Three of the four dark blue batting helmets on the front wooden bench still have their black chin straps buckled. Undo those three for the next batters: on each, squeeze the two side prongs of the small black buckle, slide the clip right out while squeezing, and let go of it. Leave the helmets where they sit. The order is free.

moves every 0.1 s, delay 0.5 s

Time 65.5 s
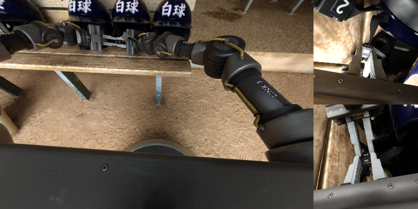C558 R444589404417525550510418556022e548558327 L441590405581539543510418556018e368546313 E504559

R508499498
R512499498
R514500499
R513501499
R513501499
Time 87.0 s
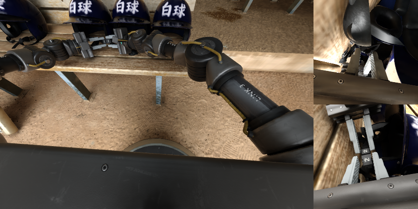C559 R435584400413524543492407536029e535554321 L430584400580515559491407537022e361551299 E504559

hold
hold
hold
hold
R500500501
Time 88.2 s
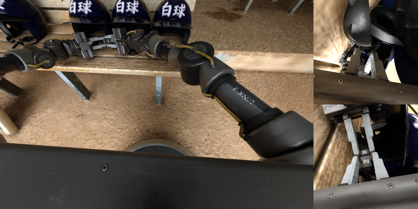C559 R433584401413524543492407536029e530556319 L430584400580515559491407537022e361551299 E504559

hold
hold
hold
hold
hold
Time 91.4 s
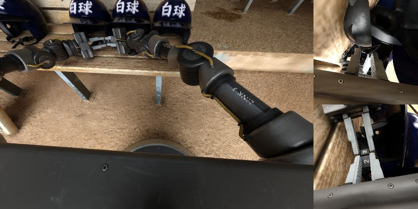C559 R433584401413525543492407537018e530556319 L430584400580515559491407537022e361551299 E504559

R505500502 L489500498
L489500498
R508499505 L488500499
hold
hold
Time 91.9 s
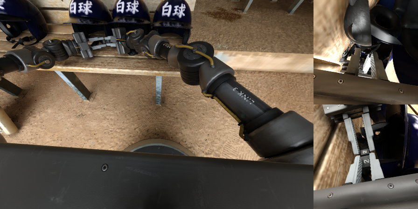C559 R432584401413524542492407537018e529556318 L429584400580515558491407537022e360551299 E504559

hold
R509500506 L495500501
R507500506 L499500502
L499500502
hold
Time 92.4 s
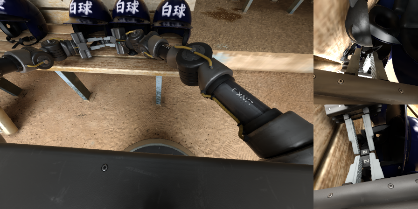C559 R432584400412524541492407537018e529557318 L428584399581514557491407537022e360552298 E504559

hold
R503500503 L501500501
R502500502 L504500502
L504500501
R500499500
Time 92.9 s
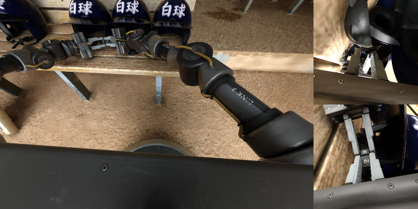C559 R432584400412524542492407537018e529556318 L429584400580515558491407537022e360552299 E504559

hold
hold
R499499500500500501510
R499499500500500501508
hold
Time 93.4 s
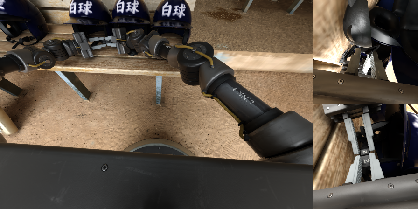C559 R433584401413525543492407537018e530556319 L430584400579515559491407537022e360552299 E504559

hold
hold
R499500500
R498500499
hold
hold
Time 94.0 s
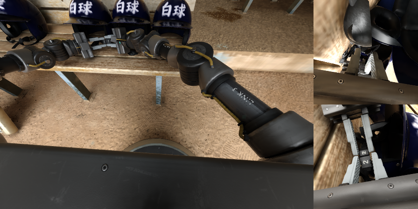C559 R433584401413524543493407537026e529556319 L430585400580515559491407537022e361552299 E504559

R500500500
hold
hold
R500501500
R500502500
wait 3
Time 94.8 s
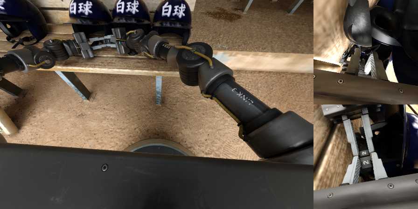C559 R432584401413524543493407537026e529557318 L430585400580515559491407537022e361552299 E504559

R500501500500500499474
hold
hold
hold
hold
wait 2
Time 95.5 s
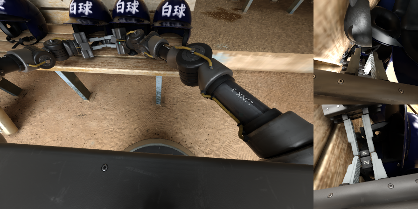C559 R432585401413524543492407537021e529557318 L430585401579516559491407537022e361551299 E504559

hold
R501500501 L498499499
R502500501 L495499498
L493499498
R504501502 L492499498
L491499498
R507501504 L491499499
L491499499
hold
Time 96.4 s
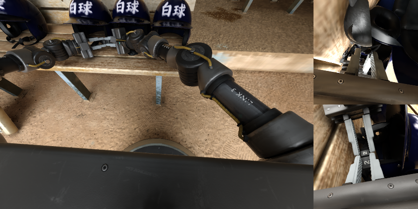C559 R432584400413524542492407537018e529557318 L429585400580515558491407537022e360552299 E504559

hold
R507501506 L495499501
R506501506 L497499502
L497499501
hold
hold
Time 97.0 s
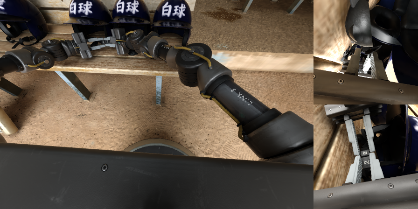C559 R431584400412524541492407537018e528557318 L429585399581515557491408537022e360552299 E504559

R504501503 L500499501
R503501503 L503499501
R502500502500501500500
L501498500
hold
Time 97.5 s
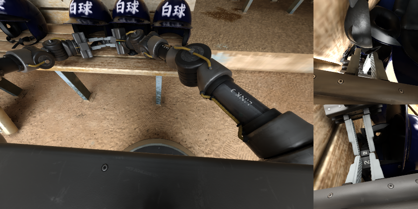C559 R432585400412524542492407537018e528557318 L429585400580515558491408537022e360552299 E504559

hold
hold
R500501500500500500510
R500501500500500500509
hold
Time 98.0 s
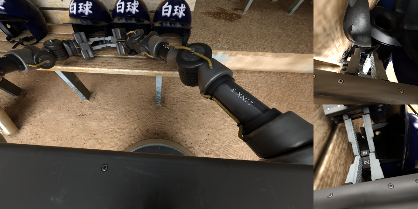C559 R432585401413524543492407536018e529557318 L430585400579516559491407537022e361552299 E504559

hold
R501498501
R503497502
hold
R500499500
R498499499
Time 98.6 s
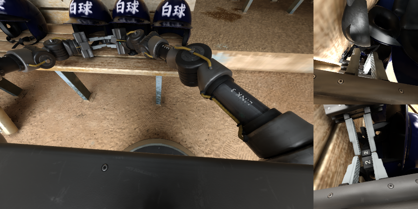C559 R433585401413524543492407536027e529557318 L430584401580515559491407537022e361552299 E504559

hold
hold
hold
hold
R500501501
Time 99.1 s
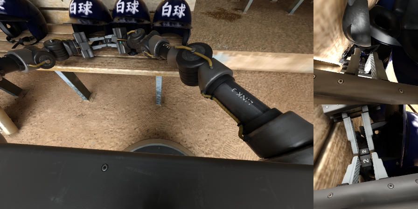C559 R433584401413524543492407536027e529557318 L430584400580515558491407537022e360552299 E504559

hold
R500501500
hold
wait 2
R500500500500500500473
hold
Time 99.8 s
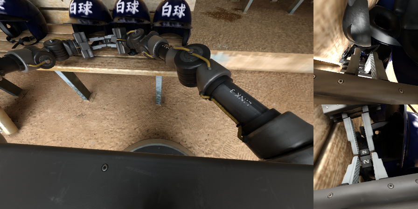C559 R433585402413524543492407537027e528557318 L430584400580515558491407537022e361552299 E504559

hold
hold
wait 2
R500500500500500500510
R500500500500500500507
hold
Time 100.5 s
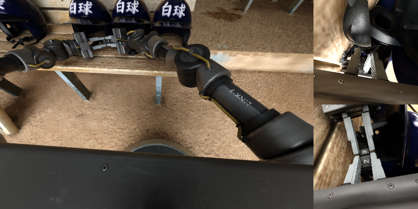C559 R433585402413524543492407537022e528557318 L430584400580515558491407537022e361552299 E504559

hold
R501499500
hold
hold
R500499499
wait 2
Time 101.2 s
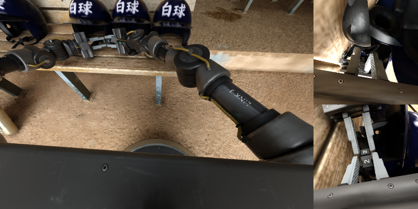C559 R433585402413524543492407537029e528557318 L430584400580515558491407537022e361552299 E504559

hold
R500500500
hold
R501500500 L502500500
R503500501 L504500501
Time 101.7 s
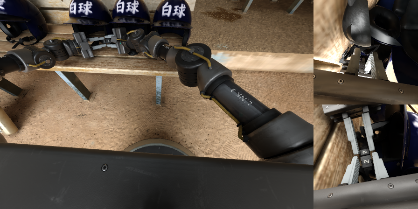C559 R433584402413524543492407537029e528557318 L430584400580515558491407537022e361552299 E504559

hold
hold
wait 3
L501499500
hold
hold
